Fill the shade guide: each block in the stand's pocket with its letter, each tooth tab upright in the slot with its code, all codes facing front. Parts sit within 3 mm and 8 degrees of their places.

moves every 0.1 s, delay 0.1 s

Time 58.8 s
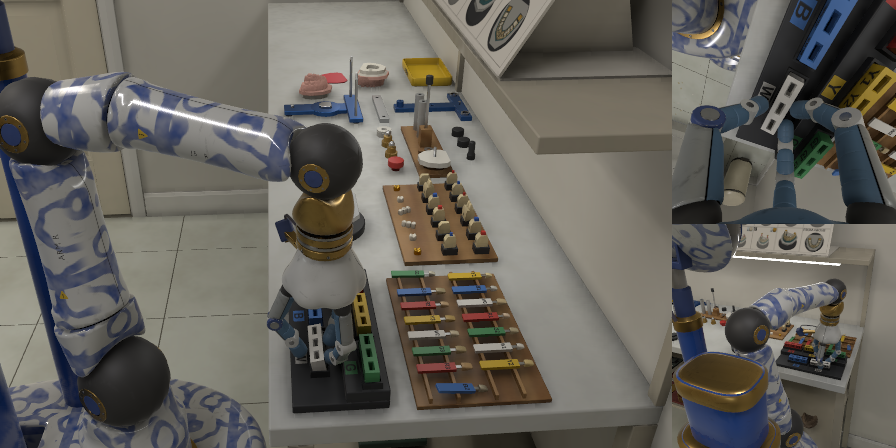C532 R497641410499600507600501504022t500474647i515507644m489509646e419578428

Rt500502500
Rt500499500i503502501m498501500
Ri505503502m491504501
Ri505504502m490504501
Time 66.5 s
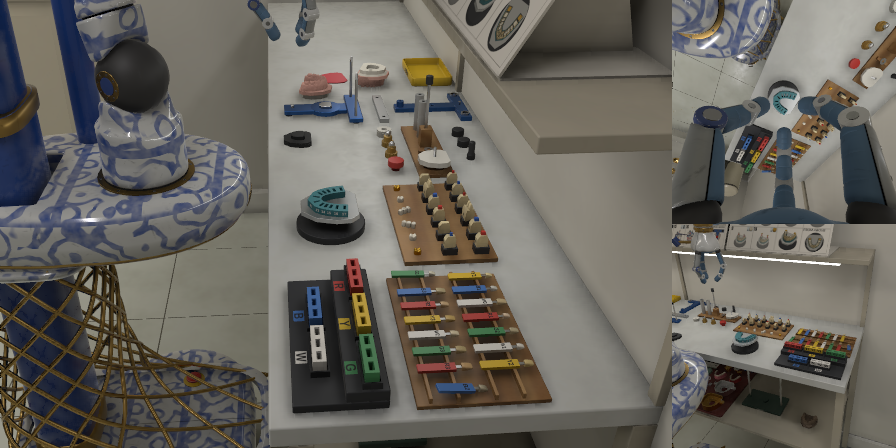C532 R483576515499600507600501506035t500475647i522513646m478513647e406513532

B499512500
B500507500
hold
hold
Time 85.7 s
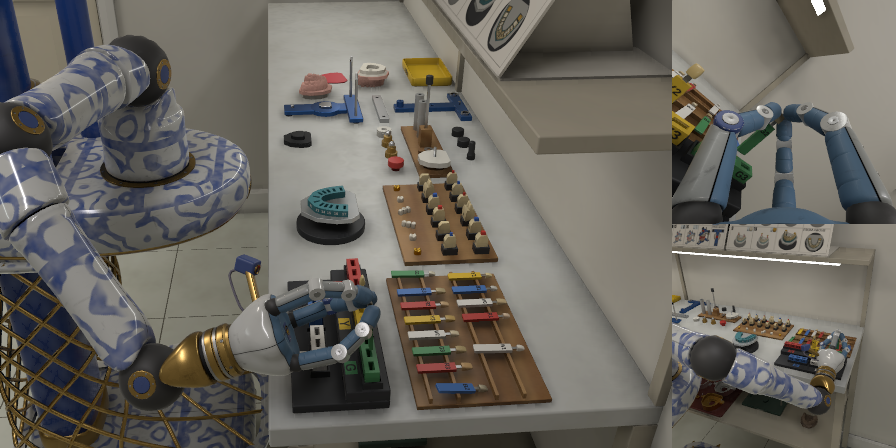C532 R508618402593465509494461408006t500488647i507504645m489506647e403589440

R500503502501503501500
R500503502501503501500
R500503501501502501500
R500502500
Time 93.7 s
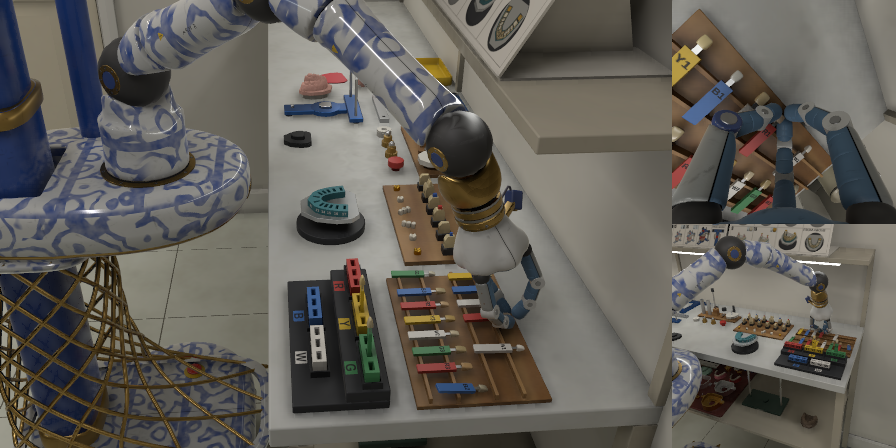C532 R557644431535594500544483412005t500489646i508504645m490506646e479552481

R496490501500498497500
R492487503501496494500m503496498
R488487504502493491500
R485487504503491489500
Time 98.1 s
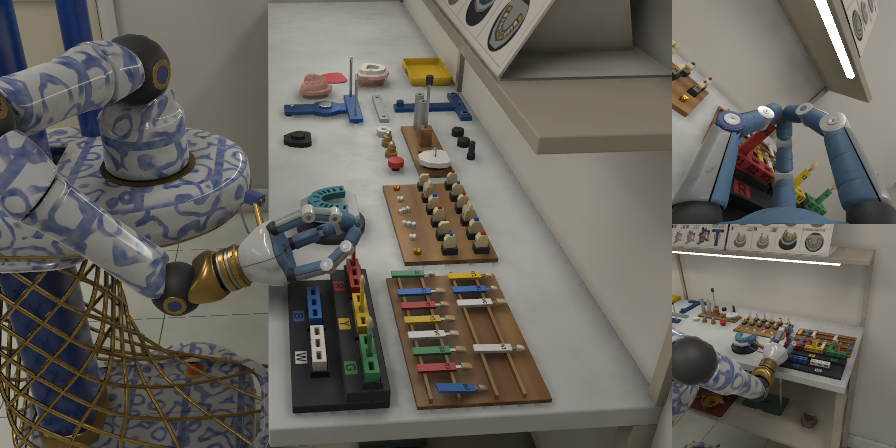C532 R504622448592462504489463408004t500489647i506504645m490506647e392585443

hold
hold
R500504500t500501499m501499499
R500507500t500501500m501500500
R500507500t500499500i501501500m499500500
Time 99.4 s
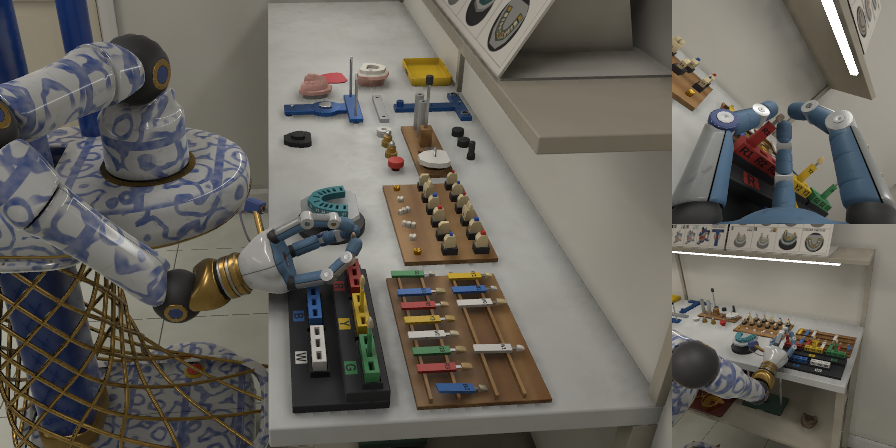C532 R504625448593462504489462408014t500484647i512507646m487508647e392587443

R493489499500499504500
R499481498499498510500
R510480498498496518500
R519483499497495524500
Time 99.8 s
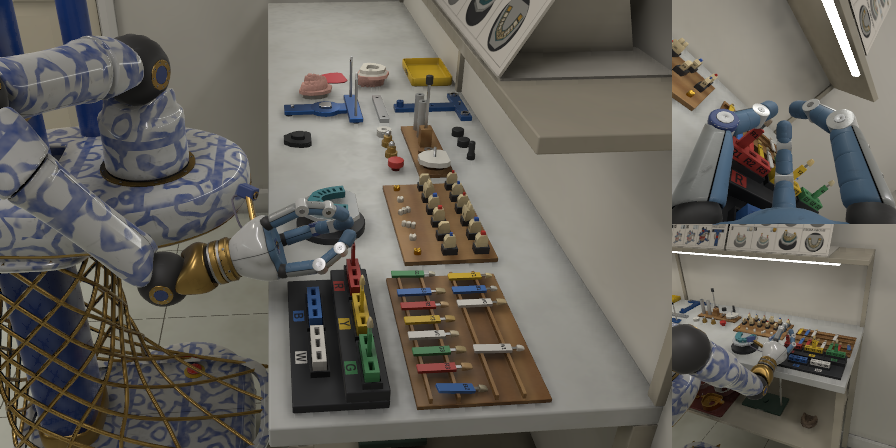C532 R504619447597477507497460408015t500484647i513507646m486508647e392571447

R531490501496494529500
R540499503495495533500
R545506505494496534500e551445529
R546511506494498534500e553457530
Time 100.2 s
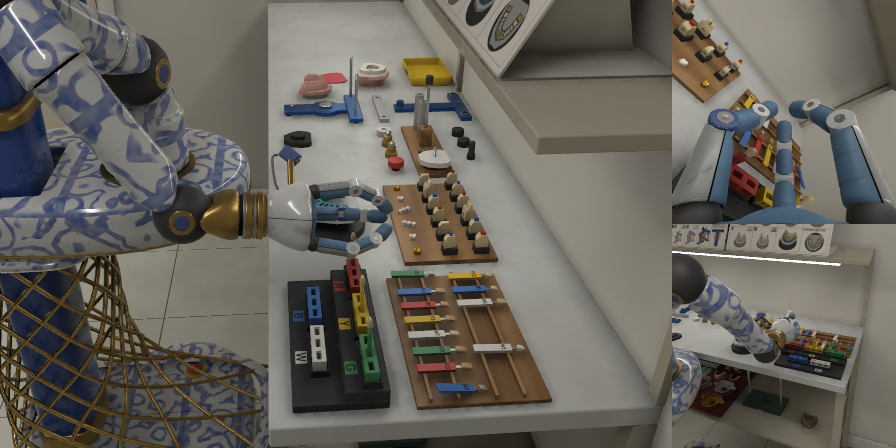C532 R520620449596522516524459412015t500484647i513507647m486508647e410544457

R546515508494500534500e558465531
R546518508493502534500
R542518507493504531500
R539517506494505528500e572487542
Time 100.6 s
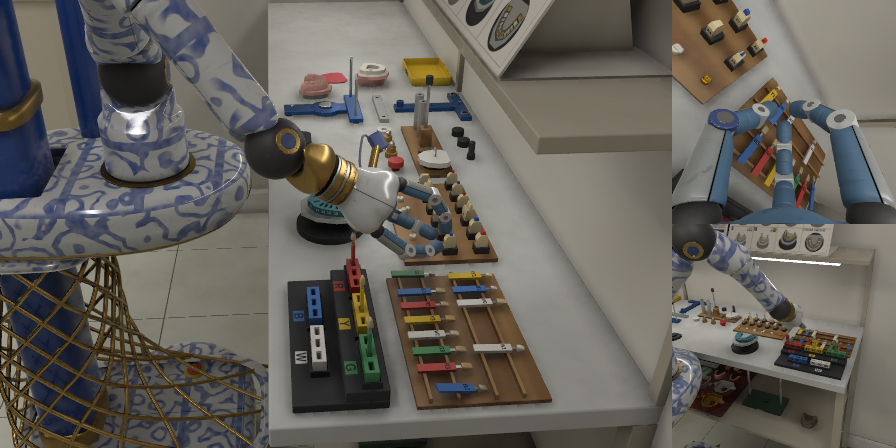C532 R538629452576564512540468414015t500484647i513507647m486508647e437532470

R537517505495506526500e572496545
R536519504495507526500e573507548
R532518504495506524500
R524515504496505519500
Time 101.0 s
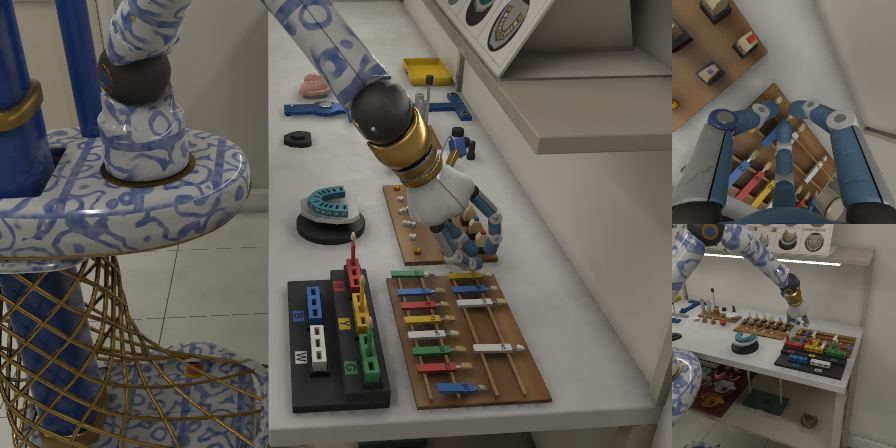C532 R552636454549587503544478413015t500484647i513507647m486508647e466534487

R515510502497504513500
R506506500498502507500
hold
hold
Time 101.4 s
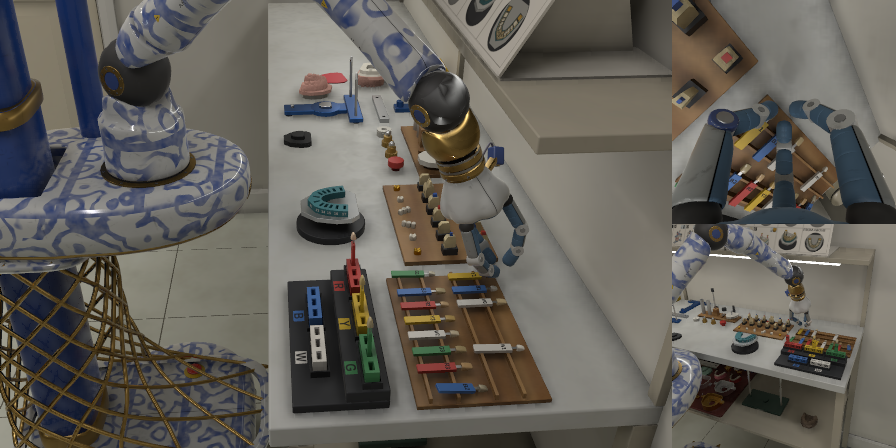C532 R556639454539592499543481412015t500484647i513507647m486508647e474539493

hold
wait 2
R499501500
hold
hold
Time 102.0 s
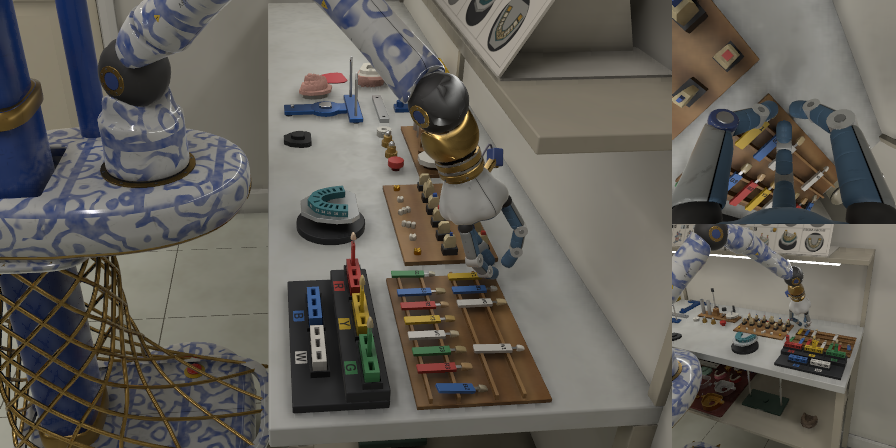C532 R556639454539592499543481412015t500484647i513507647m486508647e474539493

hold
R499504500500500503500
R498507500500500505500
R499509500500500504500
R499509500500500502500
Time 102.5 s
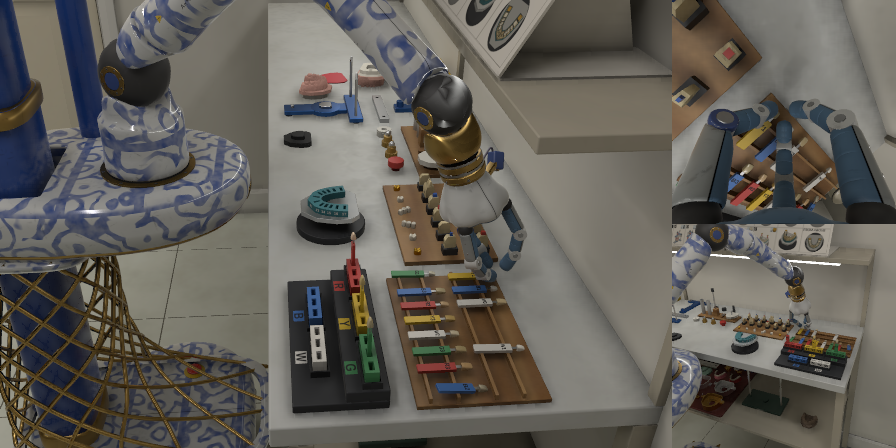C532 R555641454535594499544483412015t500484647i513507647m486508647e476541493

R500506500
hold
Rt500503500i498499500m503498500
Rt500505500i496498500m505497500
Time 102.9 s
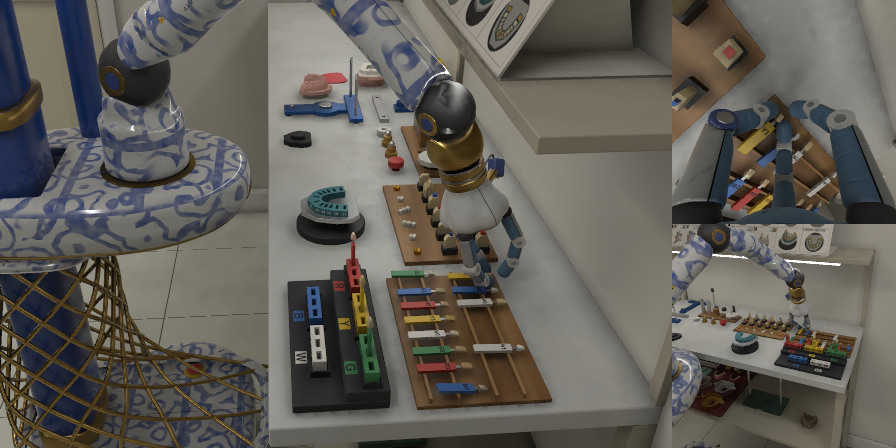C532 R555643454534594499544484412014t500485647i513507647m487508647e477541493

R500501500i496498500
Rt500501499i498499499m502498498
Rt500502498i497499498m503497497
Rt500503499i497499499m504497498
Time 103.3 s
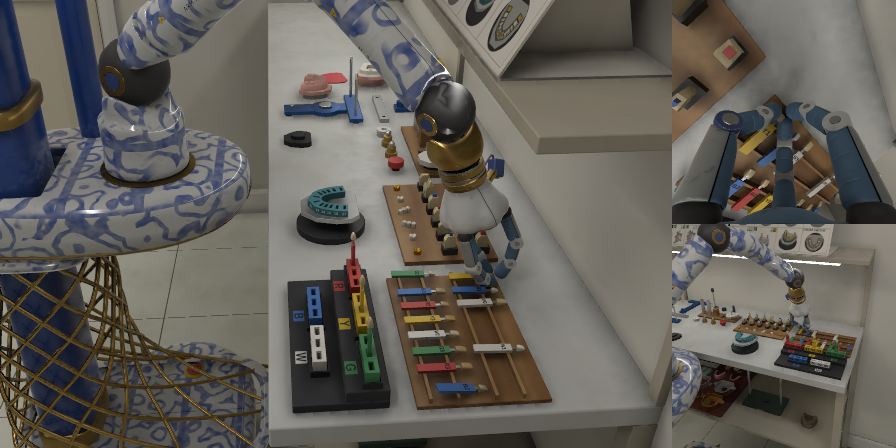C532 R555644454534594499544484412007t500488646i509505646m490506646e477541493

hold
R500499500m503497499
R498494500500499499500
R496489499500498498500
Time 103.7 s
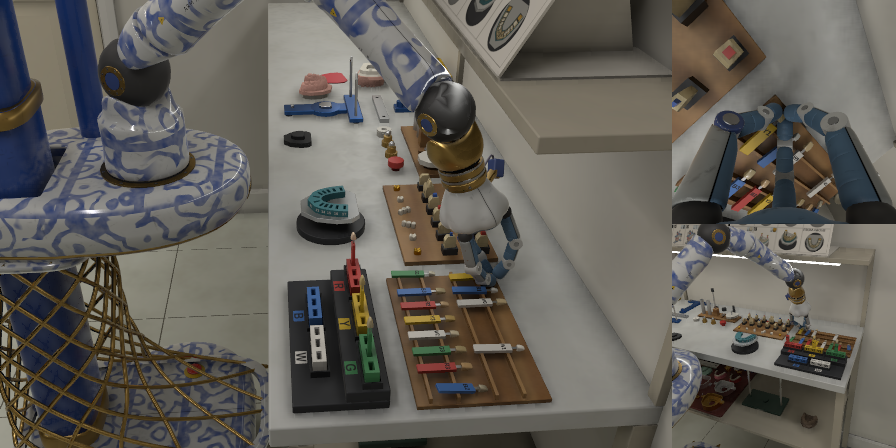C532 R555643454534594499544483412005t500489646i507504645m491507647e476541493

R492488497501496494500t500502499
R488490496502493492500
R484488495503491489500
R482487495504490487500
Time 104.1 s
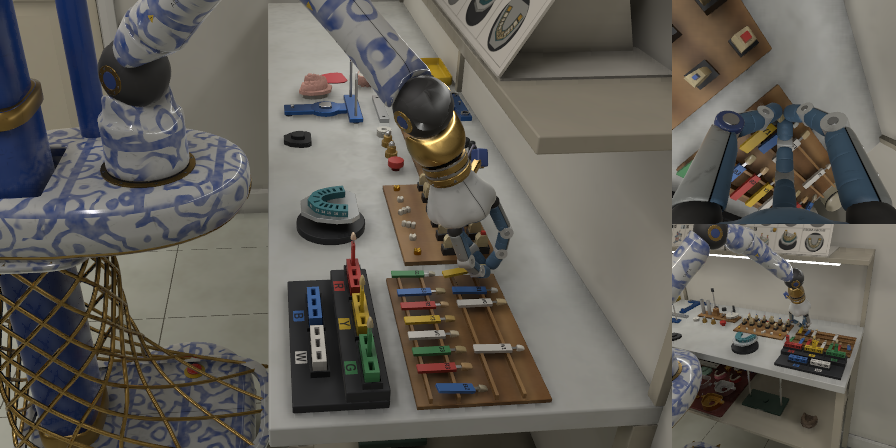C532 R551638453544590505550480416004t500489646i507504645m491507647e467536487

R480487494505490485500
R480486493505490485500
R480486493506490485500
R480486493506491484500
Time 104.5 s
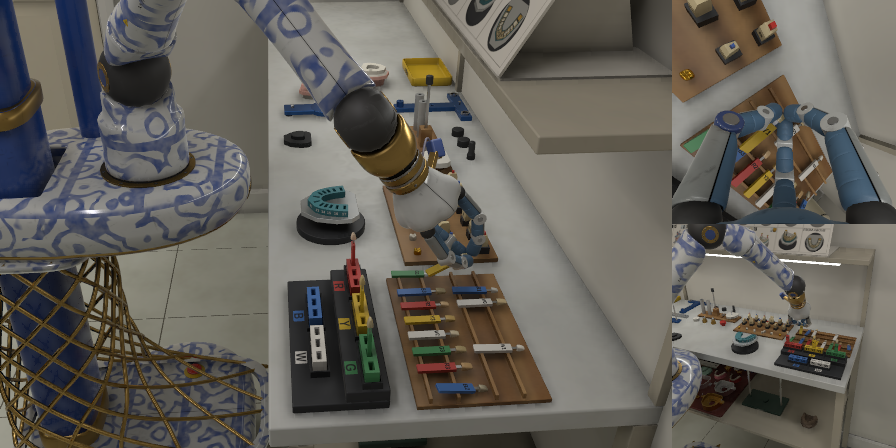C532 R543632451560578517557473422004t500489646i507504645m491507647e451533475

R480486493507492483500
R480485493507493483500
R481486493508494483500
R480486493508495483500
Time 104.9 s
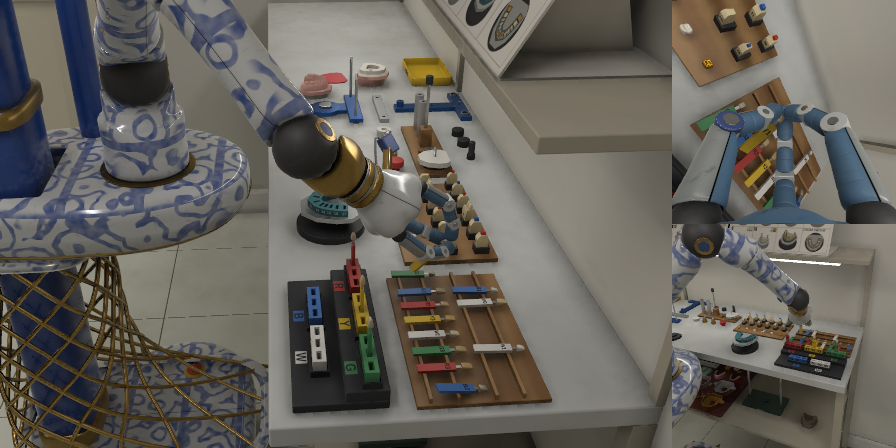C532 R535625448575559530557466425004t500489646i507504645m491507647e436536465

R480486492508497482500m502496499
R480487493508498482500
R479488493508500482500
R479489492508501482500
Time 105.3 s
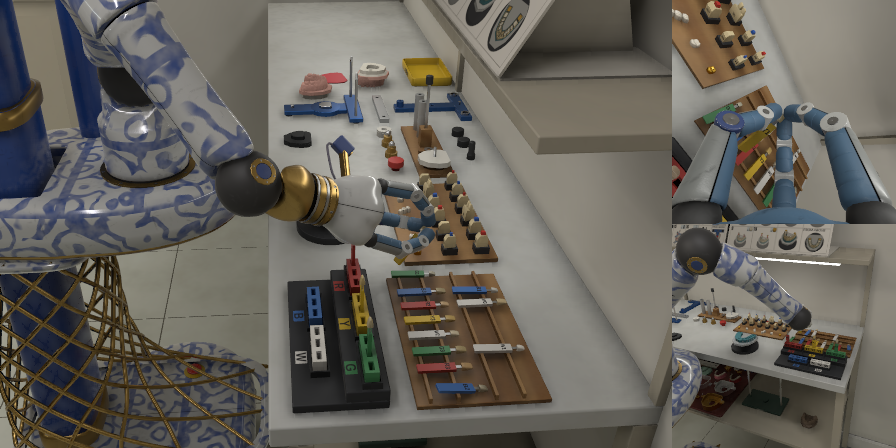C532 R526618445586536536549460422005t500489646i507504645m490506647e423542458

R479490491508503482500
R479491490508504483500
R477493490507505483500
R478496490506506483500
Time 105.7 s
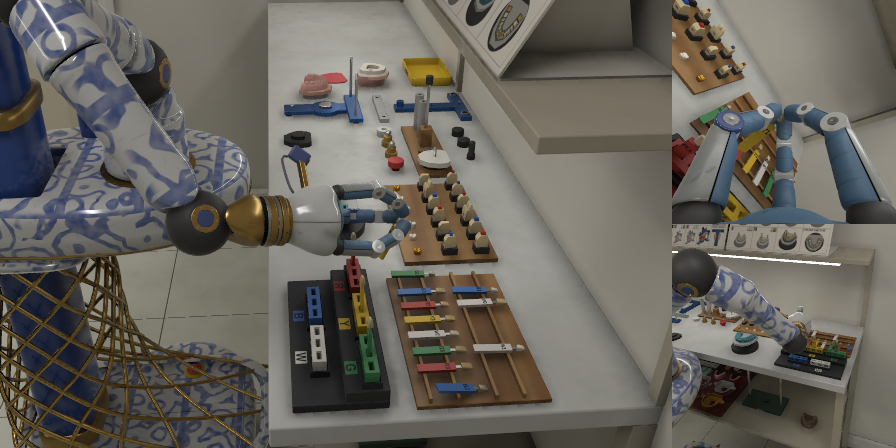C532 R517614441594510533534458416005t500489646i507504645m490506647e410550452

R479498488506508483500
R481501487506508484500
R483504487505509485500
R486507486504510485500
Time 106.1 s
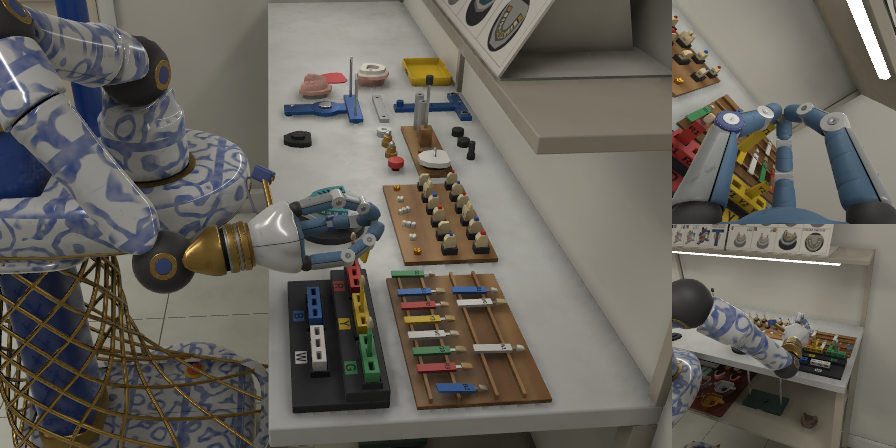C532 R509613435597485521514459410005t500489646i507504645m490506647e399563448

R490510486503510486500
R494512486503509487500
R498512488502507489500
R500511491501505492500
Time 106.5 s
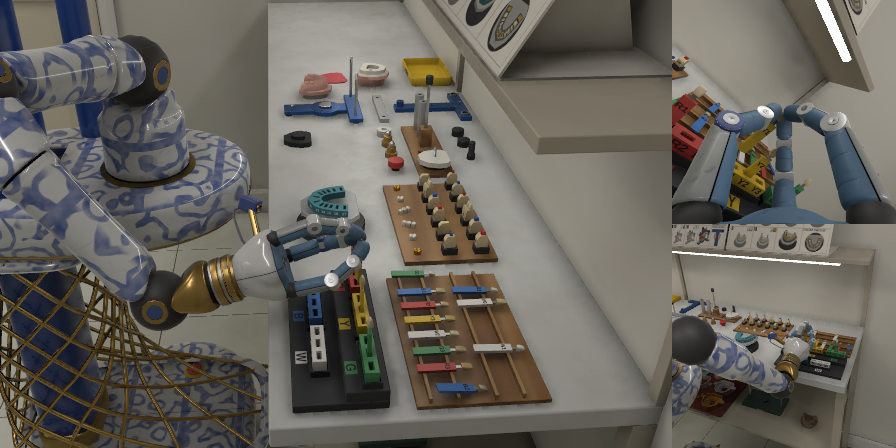C532 R506617429594467508494462408005t500489646i507504645m490506647e395579444

R501506495501503496500
hold
hold
hold
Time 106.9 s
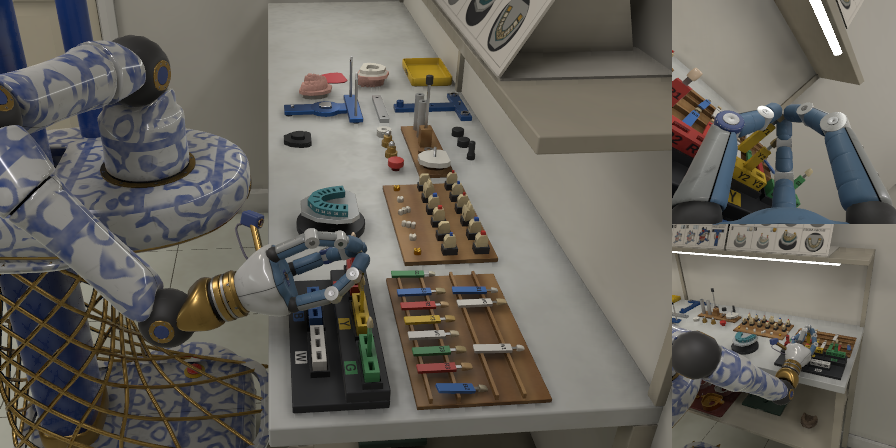C532 R506619428593463505490463408005t500489646i507504645m490506647e395583443

hold
R500501501500502500500
R500501501500504501500
R500501502500505501500
R499501502499505501500
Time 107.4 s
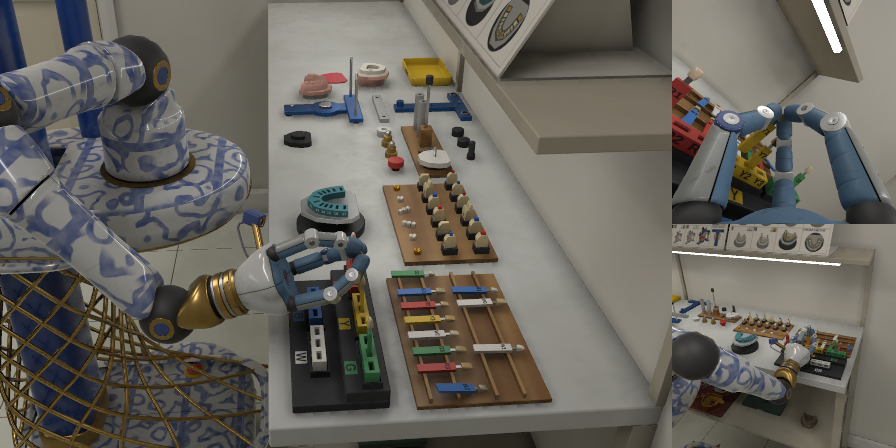C532 R506619428593464501486463408005t500489646i507504645m490506647e393583443

R499501501499505501500
R500501500499505501500
R500501501500504501500
R500501501500504501500
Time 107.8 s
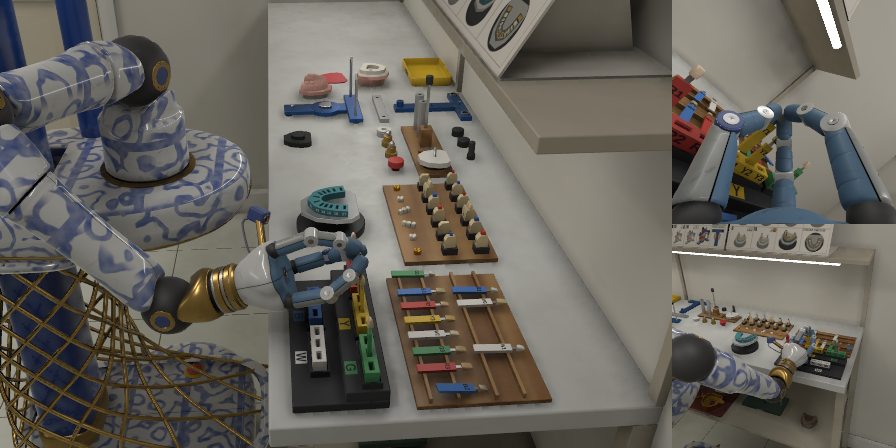C532 R506620428594465494480462410005t500489646i507504645m490506647e391584444

R500501502500505501500
R500501501500504501500
R500502500500502500500
R500502500
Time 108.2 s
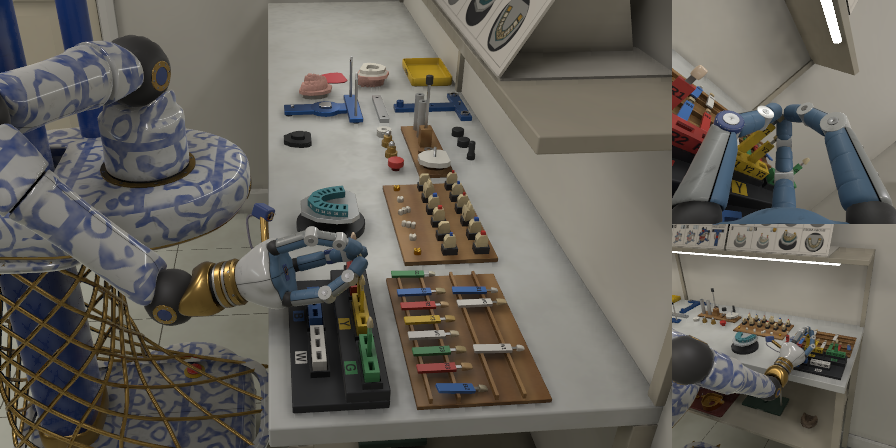C532 R506620428594466490476462411005t500489646i507504645m490506647e390584444

R500502500
R500502500m504497498
R500503500
R500503501
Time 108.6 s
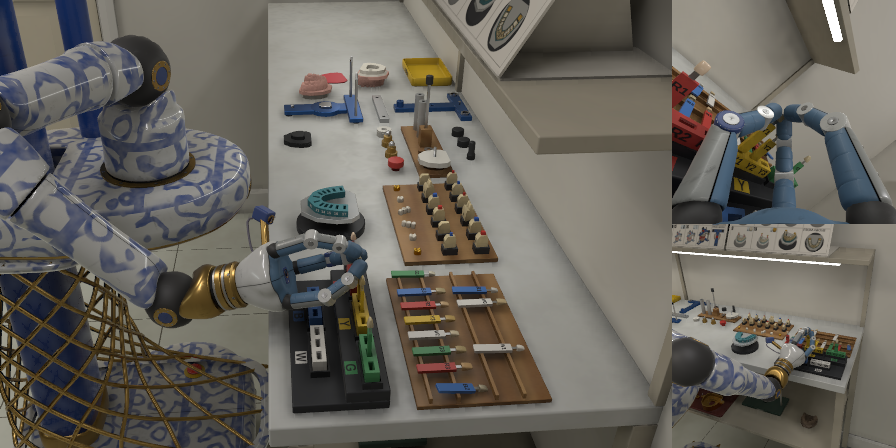C532 R506622428593466490476461411004t500489646i507504645m491506647e391585444

hold
hold
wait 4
R501499500
hold
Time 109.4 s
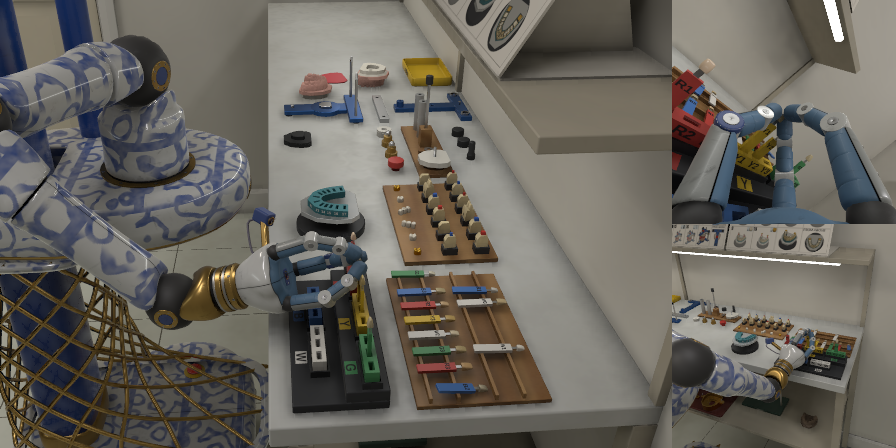C532 R506622428593466490476462411004t500489646i507504645m491506647e391586444

hold
hold
R500494500
R500489500
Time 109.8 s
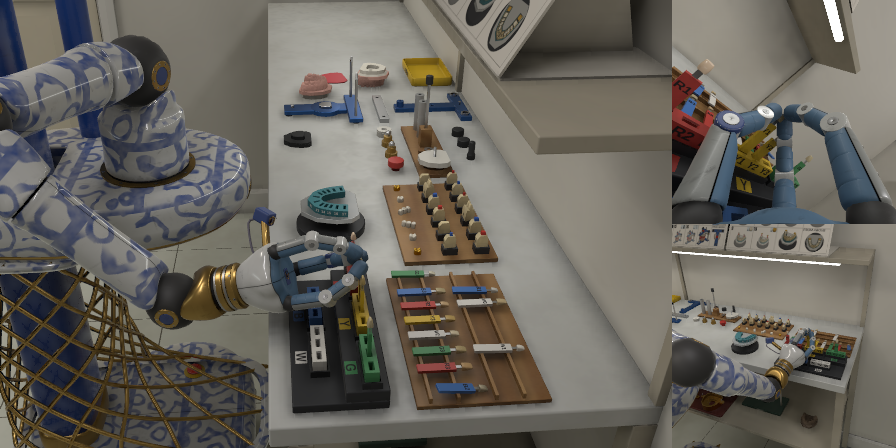C532 R506621428593466490476462411004t500489646i507504645m491506647e391585444

hold
R499497500
hold
R500500500
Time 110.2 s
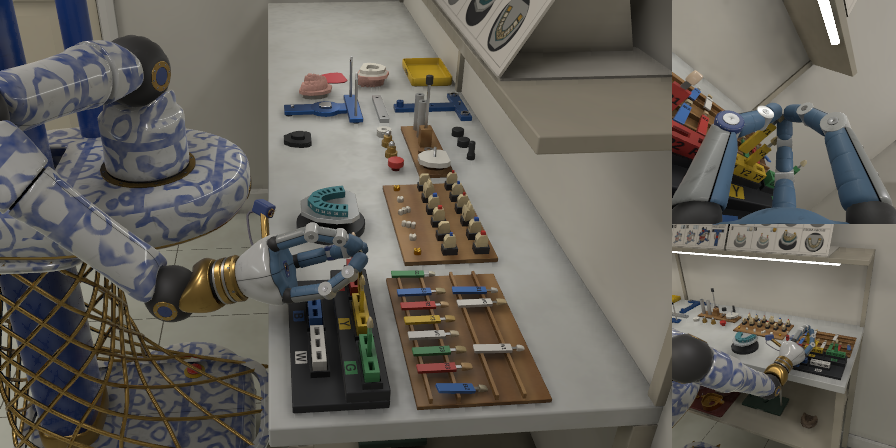C532 R506619428593466490476462411004t500489646i507504645m491506647e390583445

hold
hold
R500501499501500501500
R500502499502499501500
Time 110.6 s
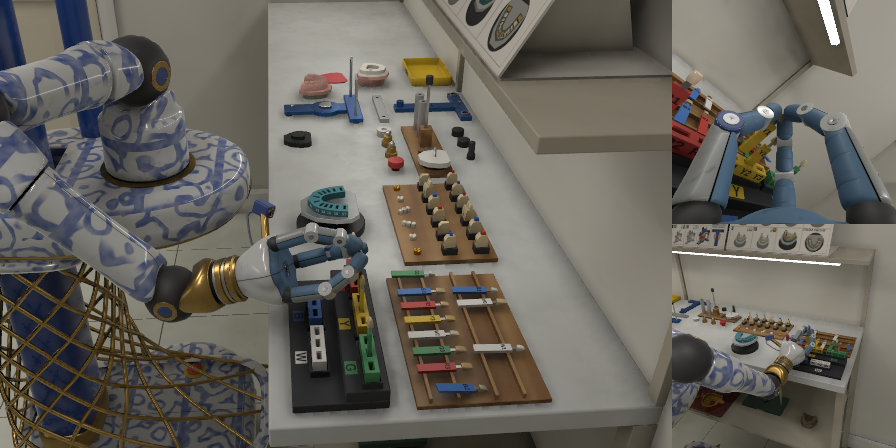C532 R506619428594466489476462411004t500489646i507504645m491506647e390583445

R500503499502499501500
R500503499502499501500
R500503499
R500503500501499500500
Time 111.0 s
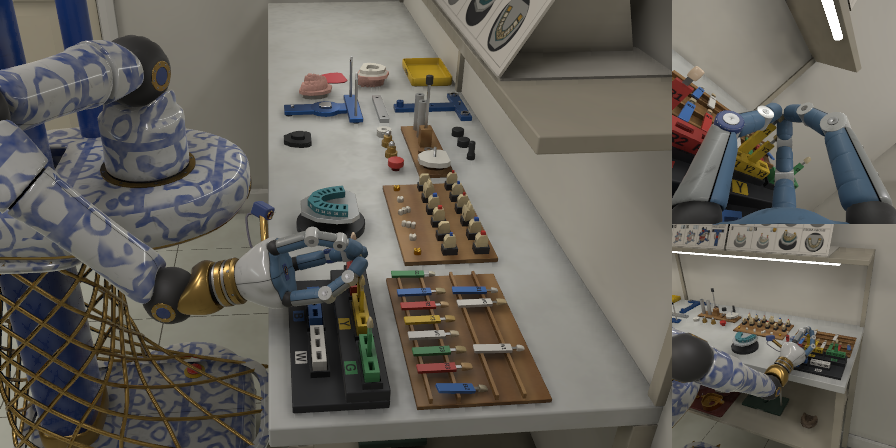C532 R506620428594468490478464409004t500489646i507504645m491506647e391583444

hold
R500502500500500500500
R500502500
R500502501
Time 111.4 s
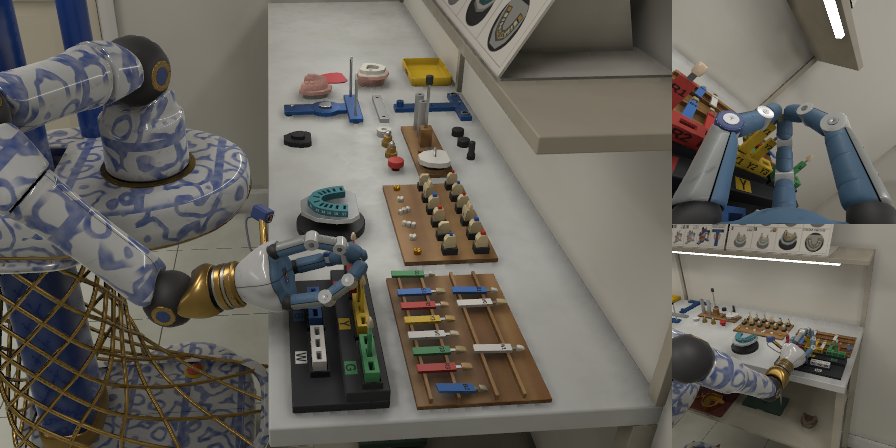C532 R506622428594468490478464409004t500489646i507504645m491506647e391584444

R500501501
hold
hold
R500504500t500501500m501498499
R500508500t500499500m501500500
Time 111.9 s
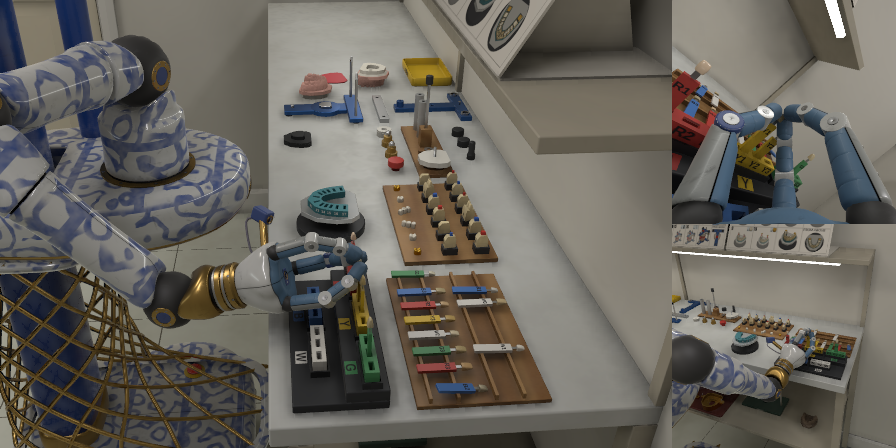C532 R506623428594468490478464409004t500489647i507504645m491506647e391584444

R500507500i501501500m499501500
R500505501t500498500i502501500m498501500
Rt500498500i503502500m498501500
Rt500497500i503502500m497501500
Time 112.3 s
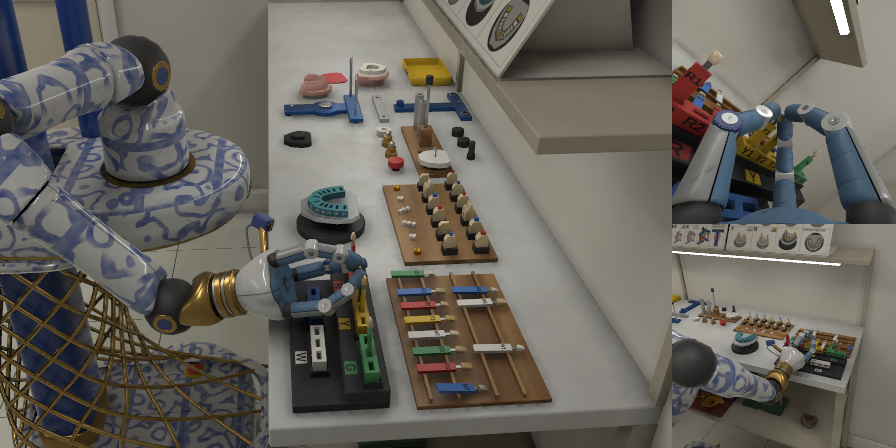C532 R506625428594468490478464409008t500487647i509505645m489507647e391586444

Ri503502501m497501500
hold
hold
Ri501500500
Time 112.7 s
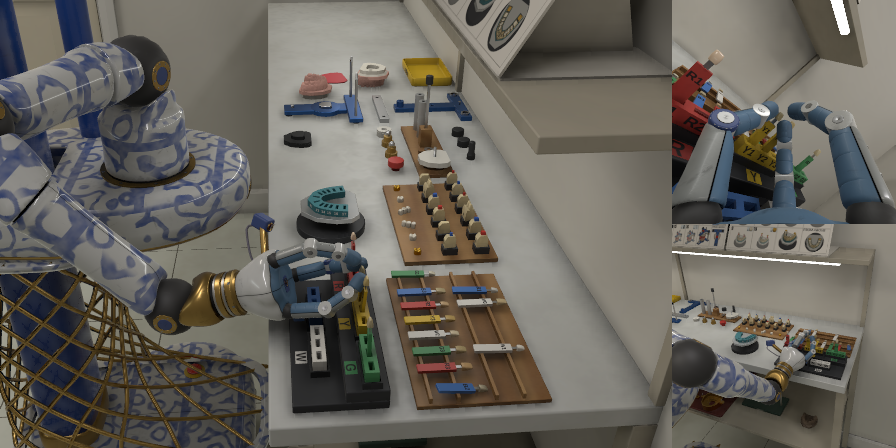C532 R506625428594468490478464409014t500485647i511507646m486508647e391586444

R498500500
R494500500
R492496500500500501500
R494487498500498504500
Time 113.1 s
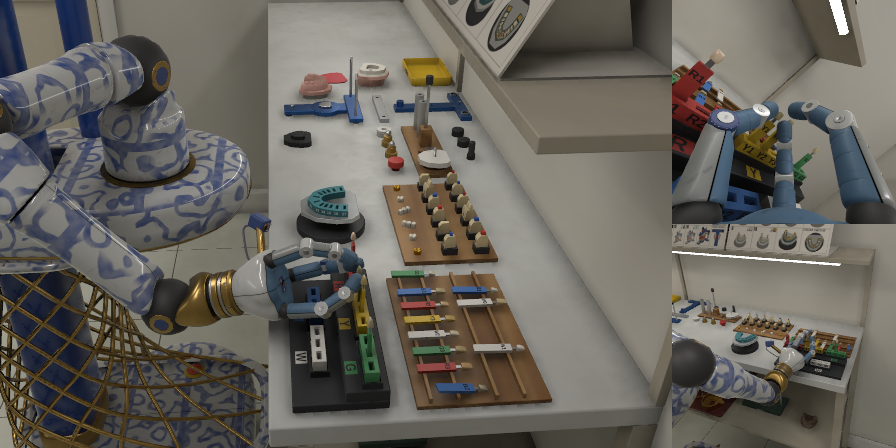C532 R504624428594468490478464409014t500485647i512507646m486508647e390585444

R498479496500496510500i501501500m500500499
R504475493499495517500
R512478491498493523500i501501501
R521486493497492528500
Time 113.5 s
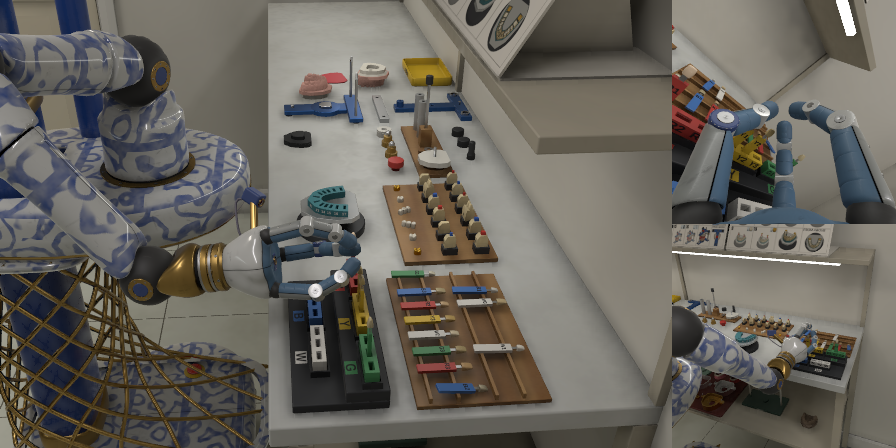C532 R506616426600490498494460409015t500485647i513508646m486508647e394562450

R527494495496492531500m500499500
R531504498496494532500
R533513501496496532500
R534520505496498533500
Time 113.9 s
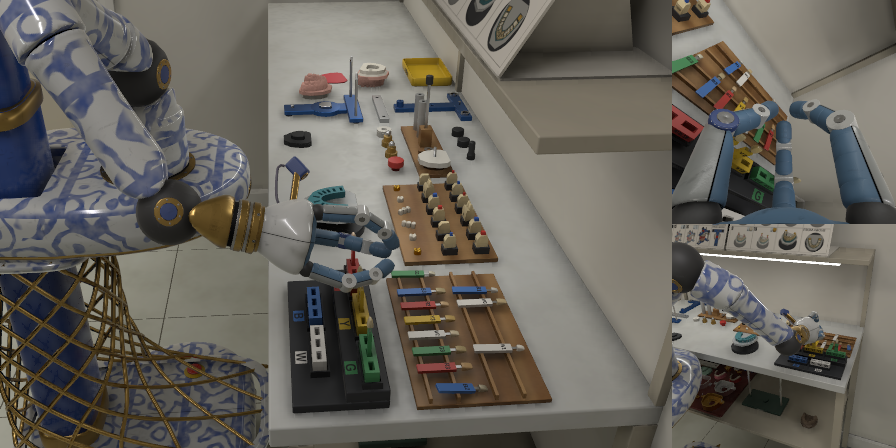C532 R518619425593535507522459411015t500485647i513508647m486507646e414541459

R533524506496500533500
R533527507496502533500
R532527507496504531500
R529524507496504528500
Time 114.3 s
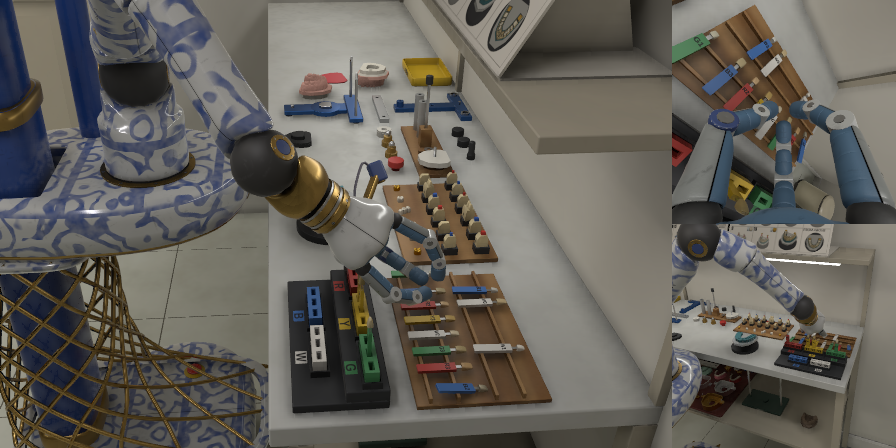C532 R532631428568573504538469413015t500485647i513508647m486507646e442535469

R523521506497504524500
R517517504498504518500
R511512503498503513500
R504507502
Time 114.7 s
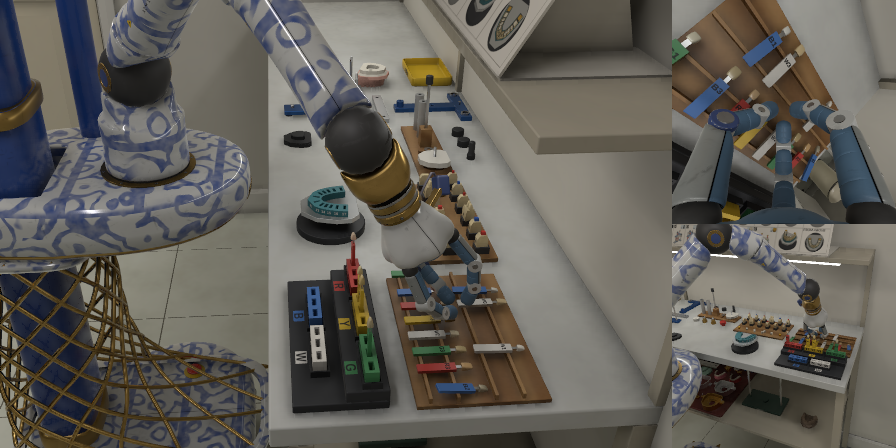C532 R539638429547588499541477412015t500485647i513508647m486507646e462538478

hold
hold
hold
hold
hold
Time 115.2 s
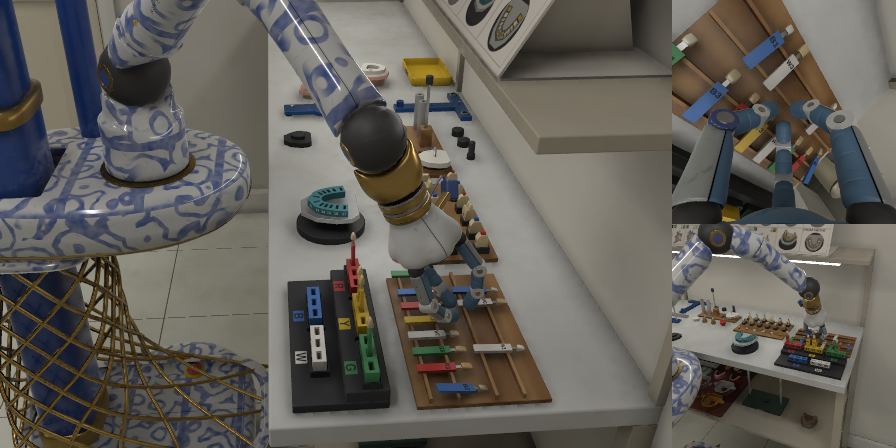C532 R539639430545589498541478412015t500485647i513508647m486507646e463538478

R500501501
hold
R500501500
hold
hold
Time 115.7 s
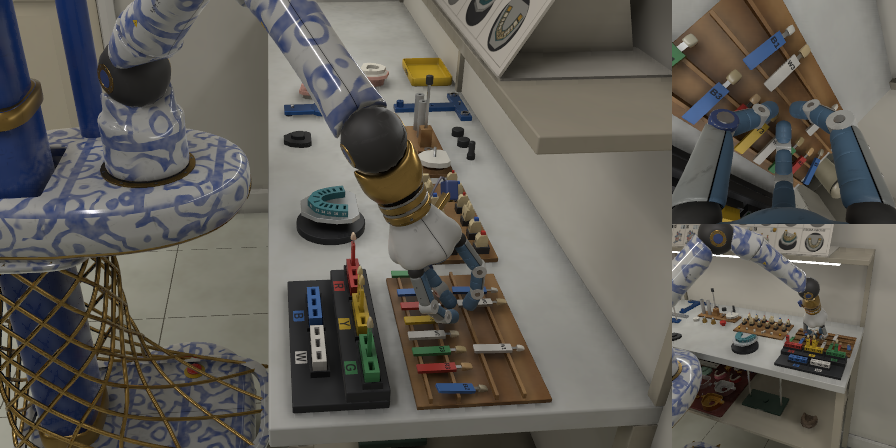C532 R539639430545589499541478412015t500485647i513508647m486507646e463538478

R500501500500500502500
R500504500500500504500
R501505500500500505500
R500505499500500505500
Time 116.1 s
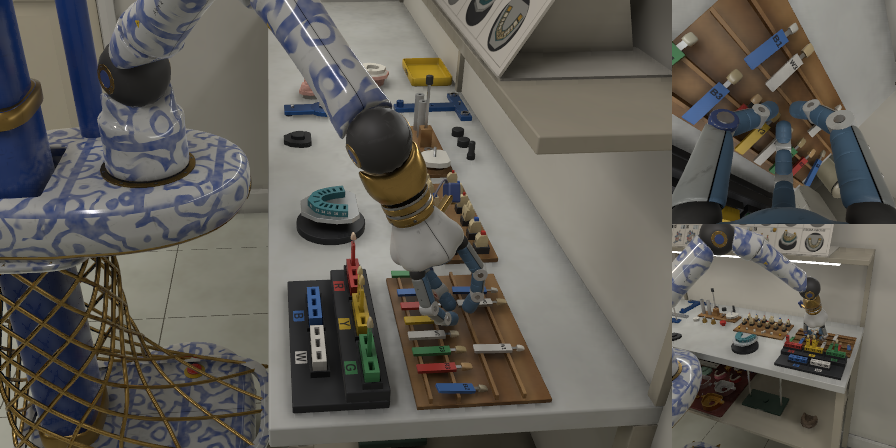C532 R539641430541591499543480412015t500485647i513508647m486507646e465540479

R500506500
R500507500
R500505500
hold
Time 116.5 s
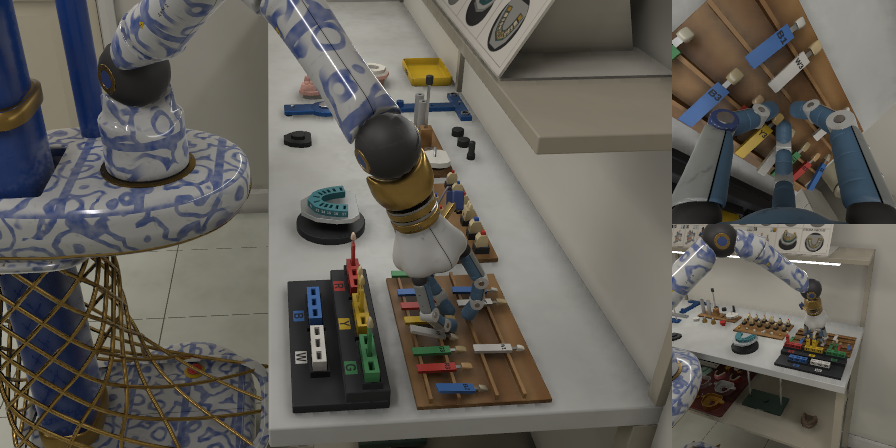C532 R539643430538592499543481412014t500485647i513508647m487507646e467541479

hold
Rt500502500i497498499m501499500
Rt500502499m501499499
Rt500502499i496497498m502498499
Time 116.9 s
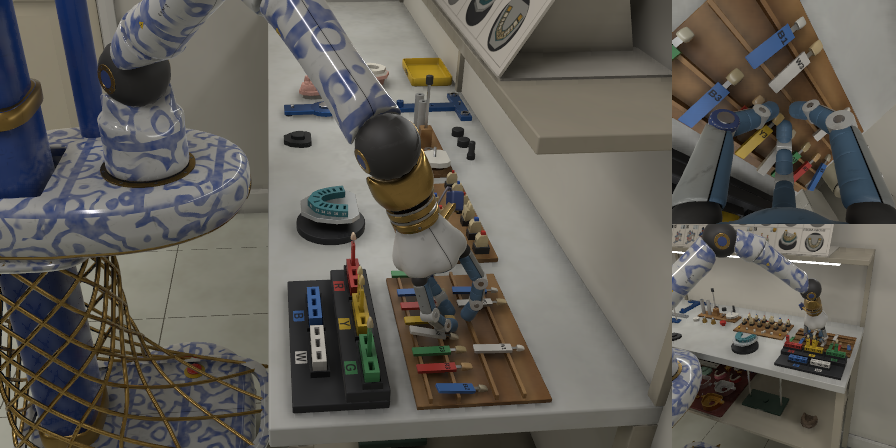C532 R539643430538592499543481412011t500486646i511507646m488507646e467541479

Rt500502499m502498499
hold
hold
hold
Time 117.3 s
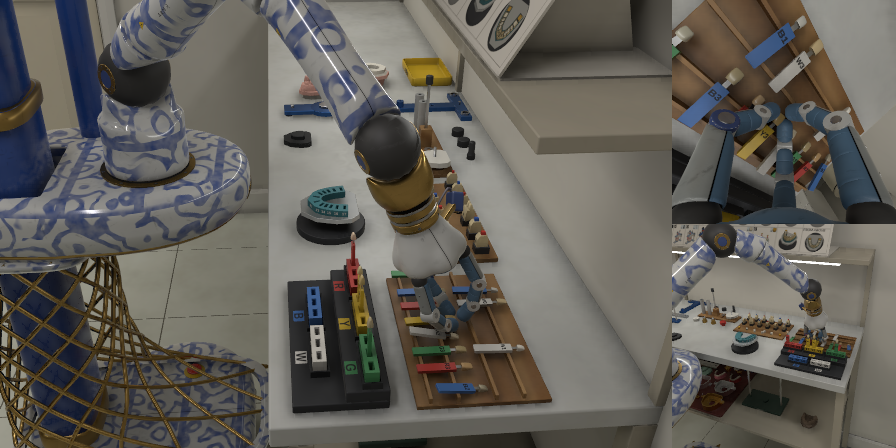C532 R539643430538592499543481412008t500487646i509505645m489507646e467541479

hold
R499494499501499499500
R498489499501498498500
R495486497501496494500
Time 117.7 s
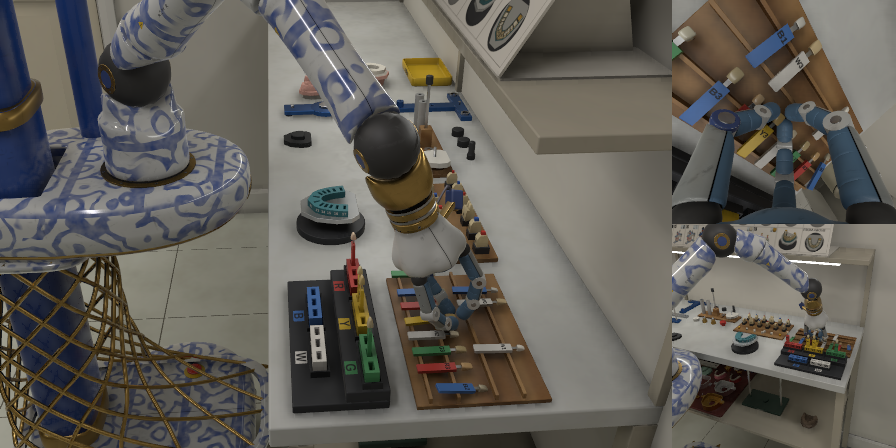C532 R538641429539592500544481412008t500487646i509505645m489507646e466540479

R493487497502493491500
R491486495503491489500t500501500
R490483494504490487500
R489483494505490485500
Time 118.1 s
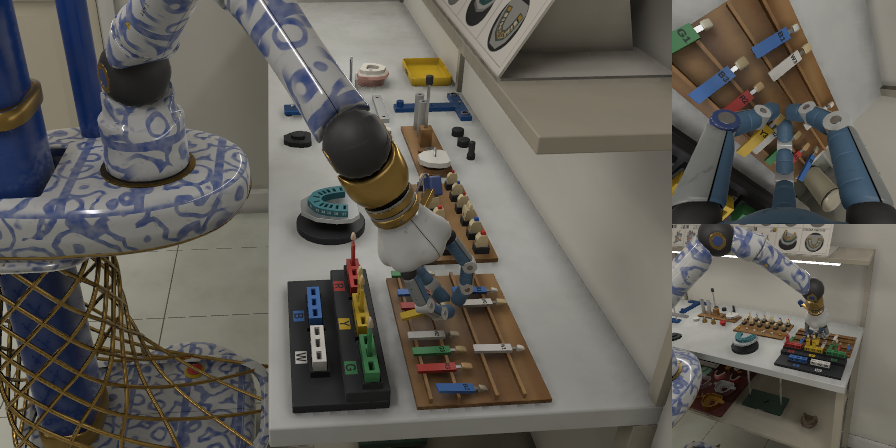C532 R536635428552585508551476417009t500486646i509505645m489507646e455538472

R488483493505490485500
R489483493505491484500
R489483493506491484500
R487484492507492483500
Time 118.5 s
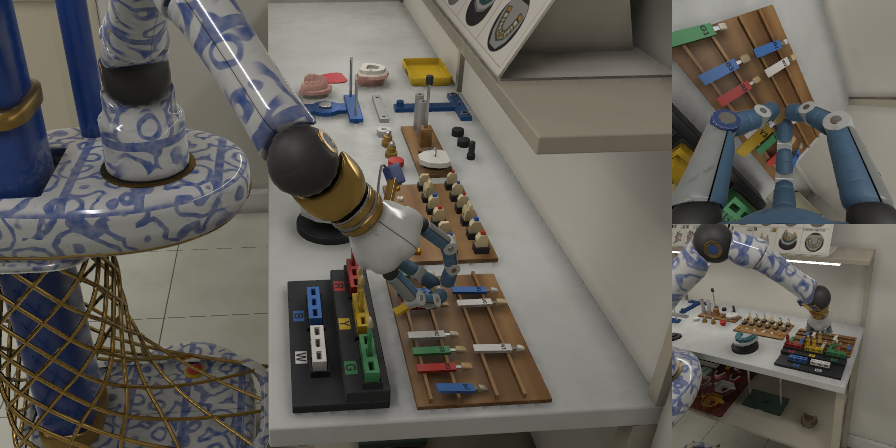C532 R531627425568570521556470423008t500486646i509505645m489507646e443540464

R487485492507493483500
R486485492507495483500
R486487493507496483500
R485488493508497482500
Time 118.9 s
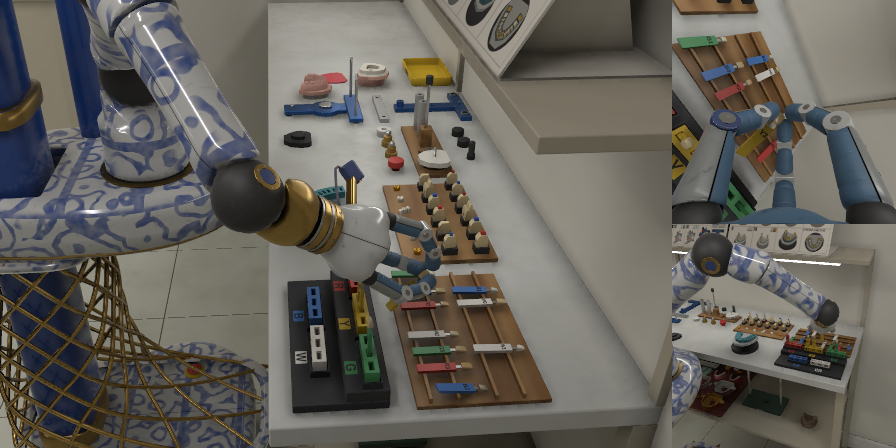C532 R526620422580550533553463424008t500486646i509505645m489507646e433546456

R485489494508498482500
R485490494507500482500t500502499m500498500
R485492494507502482500
R486493494508503483500
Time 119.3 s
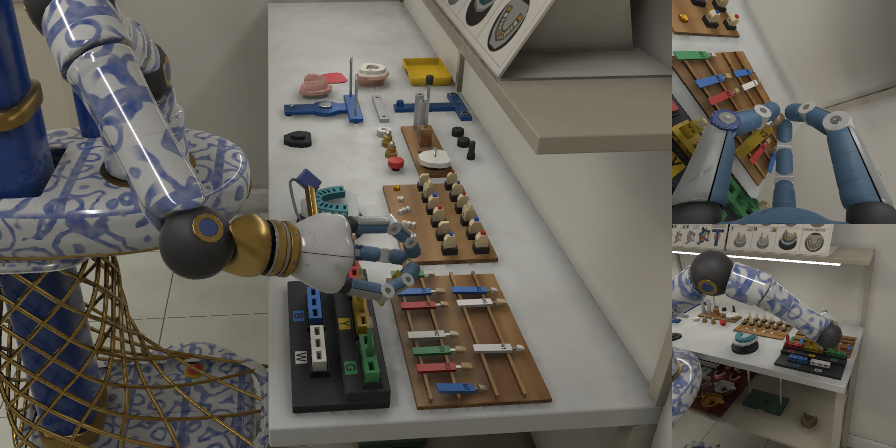C532 R520615420590524536543458420009t500487646i509505645m488507646e423553450

R486495495508504483500
R487498496507505483500
R488500497506507483500m502498499
R489502497505508484500
